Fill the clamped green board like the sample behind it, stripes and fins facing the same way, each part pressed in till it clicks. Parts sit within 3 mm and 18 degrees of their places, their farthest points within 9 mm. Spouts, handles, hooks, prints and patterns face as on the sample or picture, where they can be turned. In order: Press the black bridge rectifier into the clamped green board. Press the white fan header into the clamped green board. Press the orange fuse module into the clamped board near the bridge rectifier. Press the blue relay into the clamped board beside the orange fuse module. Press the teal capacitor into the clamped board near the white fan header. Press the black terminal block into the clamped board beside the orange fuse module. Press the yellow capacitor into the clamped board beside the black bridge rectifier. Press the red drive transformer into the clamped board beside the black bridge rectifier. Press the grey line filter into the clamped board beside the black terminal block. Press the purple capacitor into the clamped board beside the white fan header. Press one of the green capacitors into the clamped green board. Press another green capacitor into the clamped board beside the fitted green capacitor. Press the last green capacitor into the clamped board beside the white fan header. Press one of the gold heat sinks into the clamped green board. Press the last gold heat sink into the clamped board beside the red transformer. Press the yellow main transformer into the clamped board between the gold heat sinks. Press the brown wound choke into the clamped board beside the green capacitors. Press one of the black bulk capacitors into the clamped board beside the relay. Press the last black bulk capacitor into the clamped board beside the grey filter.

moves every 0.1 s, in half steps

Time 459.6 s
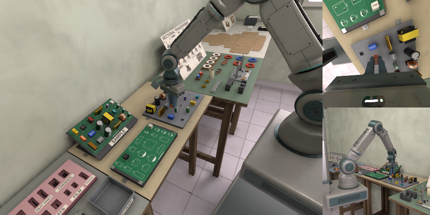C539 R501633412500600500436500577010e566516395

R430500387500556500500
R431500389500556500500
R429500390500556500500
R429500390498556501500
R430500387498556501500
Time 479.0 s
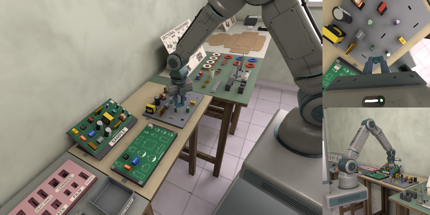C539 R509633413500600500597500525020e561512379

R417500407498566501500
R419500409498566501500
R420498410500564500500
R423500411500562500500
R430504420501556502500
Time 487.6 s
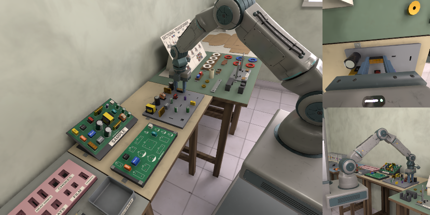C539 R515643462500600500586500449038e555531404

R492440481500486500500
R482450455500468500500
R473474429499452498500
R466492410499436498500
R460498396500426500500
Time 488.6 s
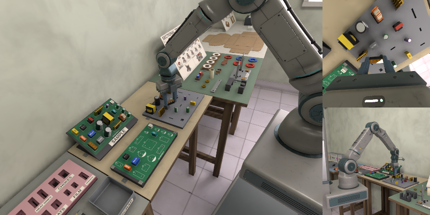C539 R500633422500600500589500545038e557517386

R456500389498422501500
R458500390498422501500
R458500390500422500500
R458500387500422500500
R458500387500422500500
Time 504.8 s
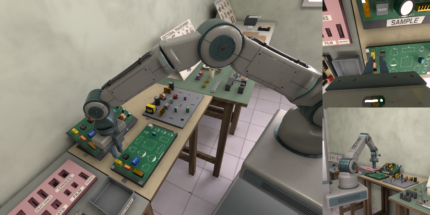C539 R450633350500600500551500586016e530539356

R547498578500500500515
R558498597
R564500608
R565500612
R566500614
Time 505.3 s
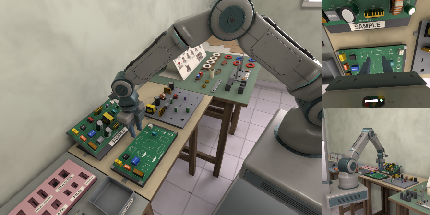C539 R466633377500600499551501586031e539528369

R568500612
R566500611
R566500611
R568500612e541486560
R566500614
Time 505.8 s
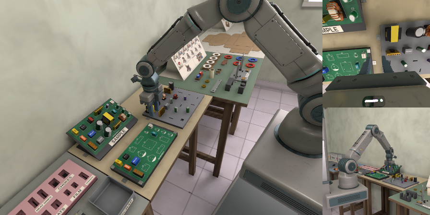C539 R481633404500600500551501586031e550522383

R565500612
R566500611
R566500611
R566500611
R560502603
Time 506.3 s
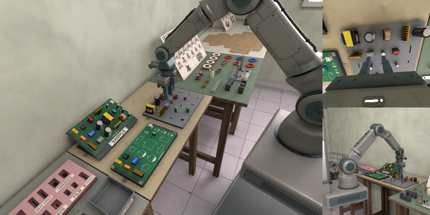C539 R498633433499600500551501586031e560522397

R554502590
R542510569
R525518544
R512522521
R503518507
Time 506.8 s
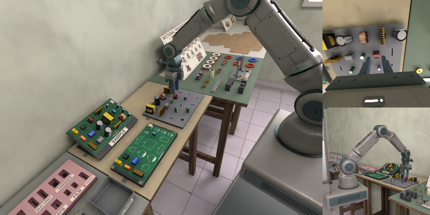C539 R508636449500600500551501586031e564525405

R501512502
R499506498
hold
hold
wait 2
R500508500
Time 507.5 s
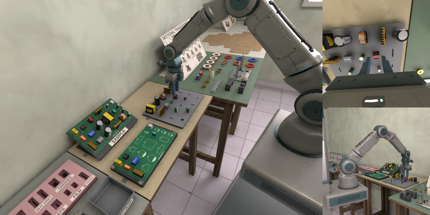C539 R508638449500600500551500586031e563526406

R500518500
R500534500
R500540500
R500532500
R500516500
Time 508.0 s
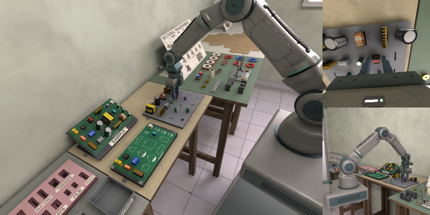C539 R508645449500600500551500586031e561529408

hold
R501502502500502500468
hold
hold
hold
R500498500
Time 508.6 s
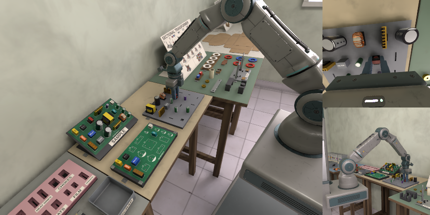C539 R508646449500600500552500586021e561530408

R500488500
R499474498
R495450491500504500500
R491434482500508500500
R479442461500520500500
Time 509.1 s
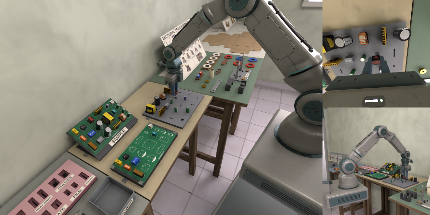C539 R507636448499600500554500584021e563525404

R465466438500532500500
R451486416500544500500
R442496403500550500500
R439500395500554500500
R437500394500556500500
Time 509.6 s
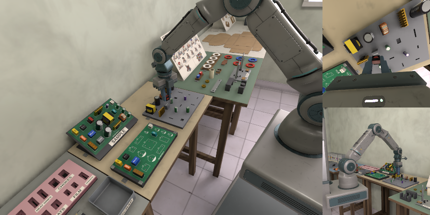C539 R494632426500600500582500557021e555521390

R437500394500556500500
R437500394498556501500
R437500394498556501500
R439500395500556500500
R439500392500556500500
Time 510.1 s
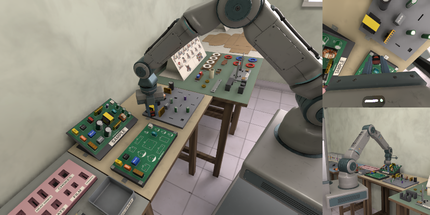C539 R478632398500600500600500509021e545523372

R439500392500556500500
R439498395498556501500
R441502398498554501500
R448508411500548500500
R458516426501540502500
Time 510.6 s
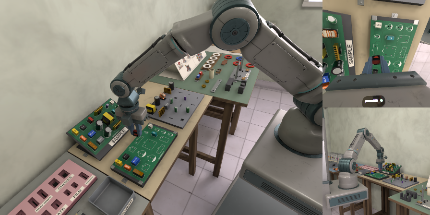C539 R463633371500600499592500461021e537529355

R471524451501526502500
R484528474500514500500
R492526491498506501500
R497516497
R502508499
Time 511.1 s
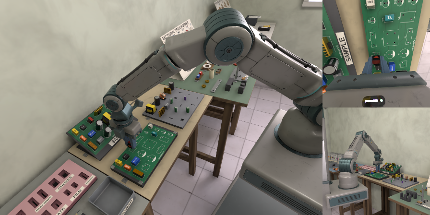C539 R459639364499600499586500449021e533535350

R501504502500500500500
hold
hold
hold
R500504500
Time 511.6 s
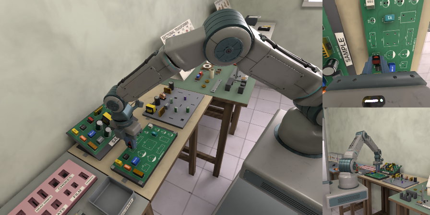C539 R459639364499600499586500449021e533535350

R500510500502500499500
R502512499
R502512499
R501514502
R500516500
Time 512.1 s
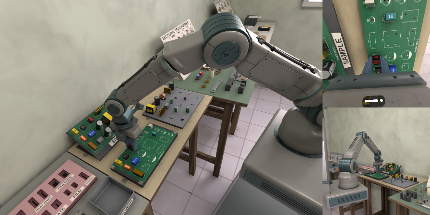C539 R459643364500600500586500449021e532536350

R500518500
R500518500
R500524500
R500528500
R500530500
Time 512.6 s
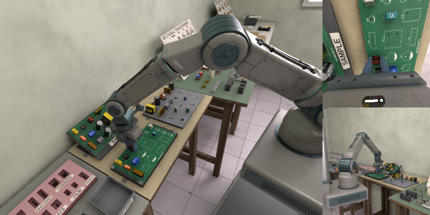C539 R459644364500600500586500449021e531538350

hold
hold
R500518500
R500506500
R500500500
R500496500
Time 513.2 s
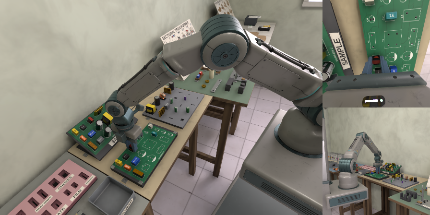C539 R459644364500600500586500449021e531537350

hold
hold
R500494500500500500510
R500494500500500500506
hold
hold
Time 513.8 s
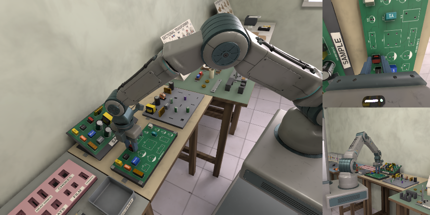C539 R459643364500600500586500449027e532537350

R501496502
R503484500
R501466502
R503446503
R509446518
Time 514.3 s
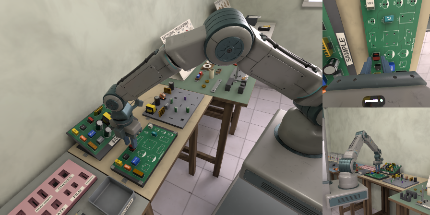C539 R459638364500600500586500449027e534534350

R523464538
R537486565500500500503
R550496588
R561498605
R565500612
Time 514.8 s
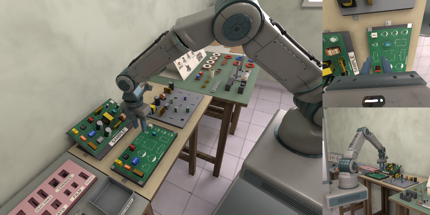C539 R469632382500600500586500449030e540526358

R566500614
R566500614
R566500614
R566500614
R563502606
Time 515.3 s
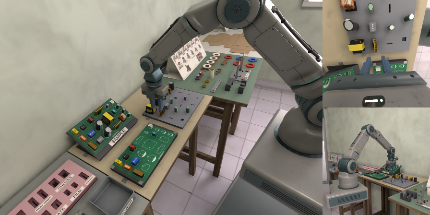C539 R485632409499600500586500449030e547522373

R555502594
R542508571
R525518544
R512524521
R503518507
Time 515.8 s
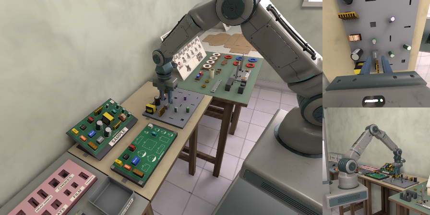C539 R496635429500600500586500449030e549523383

R500510503
R500506500
hold
hold
hold
hold
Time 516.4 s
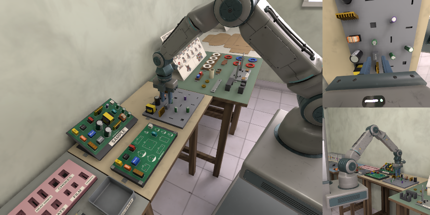C539 R496637429500600500586500449030e548524383

R500508500
R500518500
R500536500499502498500
R500546500
R498536501
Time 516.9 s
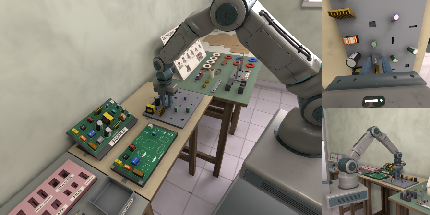C539 R496643429500600500586499448030e546527385

R500518500
hold
R500502500500500500470
hold
hold
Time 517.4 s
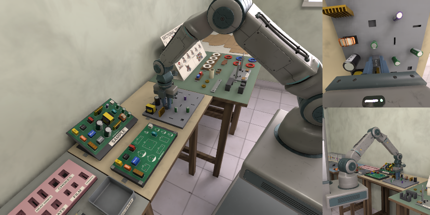C539 R496646429500600499586499448019e545529385

hold
R500498500
R500490500
R502476499
R500450497
R498432491
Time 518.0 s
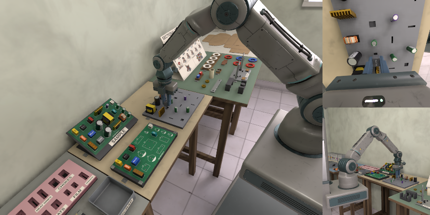C539 R496638428500600500586500449019e547526384

R493444472
R487466449
R477486418
R472496392
R468500377
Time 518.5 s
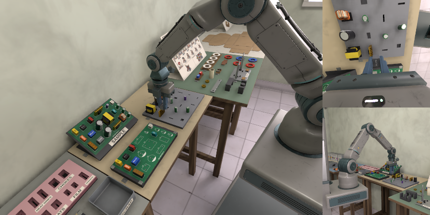C539 R491632409500600500586499449019e549519373

R467500373
R467500370
R467500370
R467500370
R467500370
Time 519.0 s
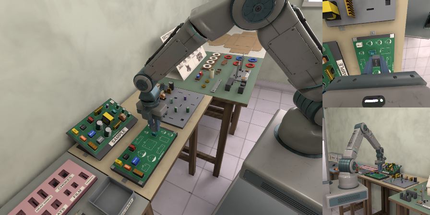C539 R482632375501600500586499449019e548518356

R467500370
R468502374
R470506386
R473514403
R483524434
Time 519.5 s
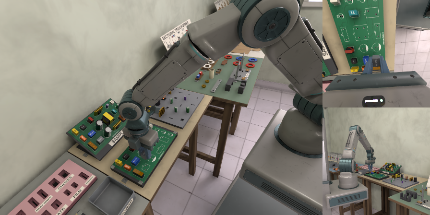C539 R475634345501600500586499449019e545522341

R491530463498498501500
R496526485
R499516496
R502508499
hold
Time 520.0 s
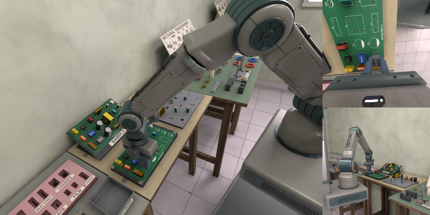C539 R474639342500600499586499449019e542525338

hold
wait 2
R500506503
R500512503503500500500
R501514502
R500512500e495504507
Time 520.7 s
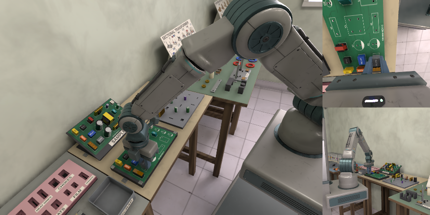C539 R474641342500600500586500449019e541526338

R501512502e495506509
R501514502e494506505
R502518499e492508499
R498520501e492510499
R500526500e489514499
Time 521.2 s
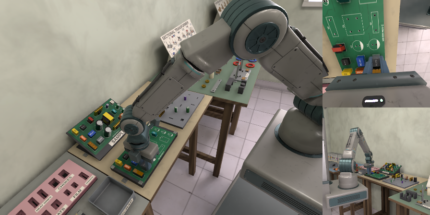C539 R474643342500600500586500449018e540527339

R500532500e489516499
R500534500e487516497
Re489516499
hold
hold
R500520500
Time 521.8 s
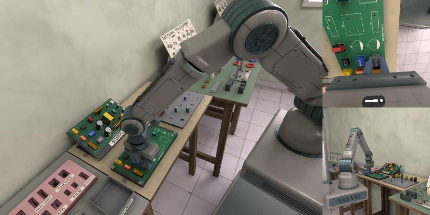C539 R474644342500600500586500449018e540527339

R500508500
R500500500
R500496500
hold
hold
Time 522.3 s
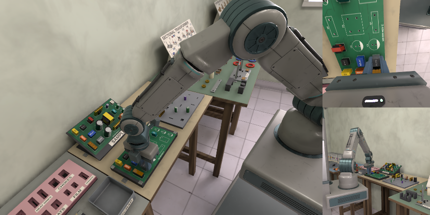C539 R474644342500600500586500449018e541527339

R500496500500500500510
R500496500500500500506
hold
hold
R501494502
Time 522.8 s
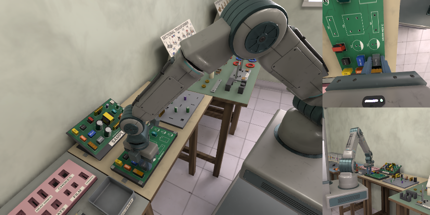C539 R474643342500600500586500449024e541527339

R501482502
R501464502
R501446502
R506448513
R515468531
